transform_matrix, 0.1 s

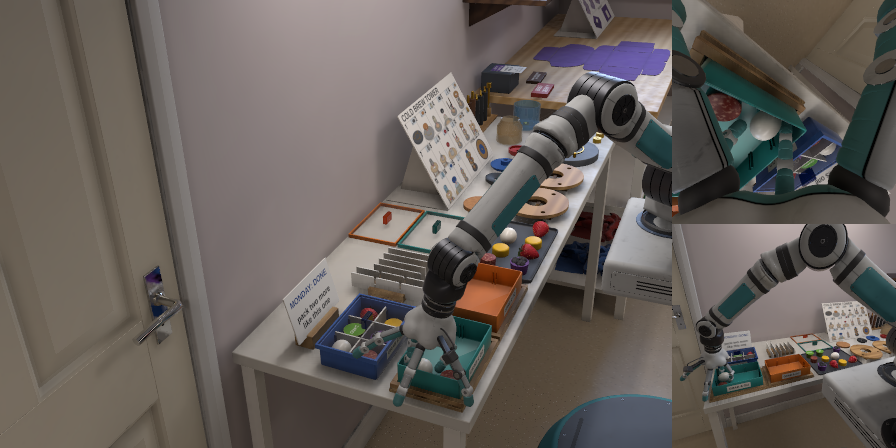R 441 560 47, 25 13 -96, 95 -25 21, 157, tips 0 -119 127, 112 -37 129, 68 94 130, -12 22 156, -59 -19 147. Base. Camera -2 1631 988, 43 -77 -47, -89 -46 -6
matrix: 0.209 0.947 0.245 0.441 0.961 -0.245 0.126 0.560 0.180 0.209 -0.961 0.047; gripper: 0.157; thumb: 0.000 -0.119 0.127; index: 0.112 -0.037 0.129; middle: 0.068 0.094 0.130; ring: -0.012 0.022 0.156; little: -0.059 -0.019 0.147
base: 0.000 0.000 0.000

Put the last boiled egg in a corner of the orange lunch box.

matrix: 0.209 0.947 0.245 0.441 0.961 -0.245 0.126 0.560 0.179 0.209 -0.961 0.050; index: 0.112 -0.036 0.129; middle: 0.069 0.094 0.129; ring: -0.012 0.022 0.155; little: -0.059 -0.019 0.146
